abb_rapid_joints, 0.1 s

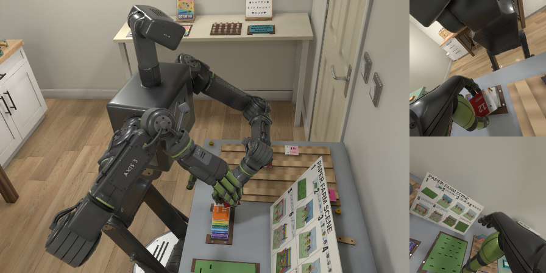R joints 120 86 -70 137 100 -100 51, 302 -309 420, 0 0 -100, 100 0 0, 96, tips 15 -12 123, 21 106 124, 4 106 125, -13 107 122, -28 104 102. L joints 54 15 -76 102 91 -86 -69, 263 -43 92, 0 0 -100, 87 49 0, 55, tips 14 -10 125, 24 -80 125, 6 -80 125, -10 -41 60, -22 -40 54. Torso joints 473. Base. Camera 506 -874 1069, -27 73 -63, 95 30 -7
T_ROB_R: MoveAbsJ [120.0,86.2,-69.5,136.9,99.6,-99.6,51.4], vmax, fine, tool0;
T_ROB_R: g_MoveTo 96.0;
T_ROB_R: Set_thumb [15.0,-12.0,123.1];
T_ROB_R: Set_index [21.1,105.6,124.2];
T_ROB_R: Set_middle [4.0,106.3,125.3];
T_ROB_R: Set_ring [-12.5,106.7,121.6];
T_ROB_R: Set_little [-28.1,104.4,102.2];
T_ROB_L: MoveAbsJ [53.5,14.6,-76.0,101.8,90.7,-86.2,-69.0], vmax, fine, tool0;
T_ROB_L: g_MoveTo 54.7;
T_ROB_L: Set_thumb [14.4,-9.9,124.7];
T_ROB_L: Set_index [23.9,-79.6,125.0];
T_ROB_L: Set_middle [6.4,-79.5,125.1];
T_ROB_L: Set_ring [-9.5,-41.0,60.0];
T_ROB_L: Set_little [-21.7,-40.1,53.9];
Set_torso [473.4];
Set_base [0.0,0.0,0.0];

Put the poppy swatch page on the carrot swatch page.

T_ROB_R: MoveAbsJ [120.0,86.1,-69.5,136.9,99.6,-99.6,51.5], vmax, fine, tool0;
T_ROB_L: MoveAbsJ [54.4,8.1,-79.0,97.2,91.7,-89.9,-76.0], vmax, fine, tool0;
T_ROB_L: g_MoveTo 39.9;
T_ROB_L: Set_thumb [14.3,-15.7,124.6];
T_ROB_L: Set_index [23.8,-77.5,124.8];
T_ROB_L: Set_middle [6.3,-76.8,124.5];
T_ROB_L: Set_ring [-9.6,-41.1,60.0];
T_ROB_L: Set_little [-21.5,-40.1,53.8];
Set_base [0.0,0.1,0.0];
